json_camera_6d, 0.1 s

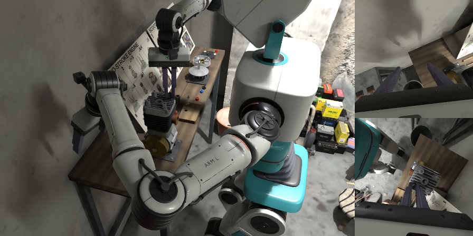R -26 -85 978, 0 76 65, -100 0 -1, 12. L -262 62 845, -36 54 76, 54 -54 64, 93. Base. Camera 824, 0 -76 -65
{"right": {"position": [-0.026, -0.085, 0.978], "rotation": [0.008, 0.648, -0.762, -1.000, 0.001, -0.009], "gripper": 0.012}, "left": {"position": [-0.262, 0.062, 0.845], "rotation": [-0.761, -0.641, 0.101, 0.543, -0.544, 0.640], "gripper": 0.093}, "base": [0.000, 0.000, 0.000]}

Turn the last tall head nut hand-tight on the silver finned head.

{"right": {"position": [-0.025, -0.085, 0.980], "rotation": [-0.439, 0.582, -0.685, -0.898, -0.288, 0.331], "gripper": 0.000}, "left": {"position": [-0.262, 0.061, 0.845], "rotation": [-0.761, -0.641, 0.101, 0.542, -0.544, 0.640], "gripper": 0.093}, "base": [0.000, 0.000, 0.000]}
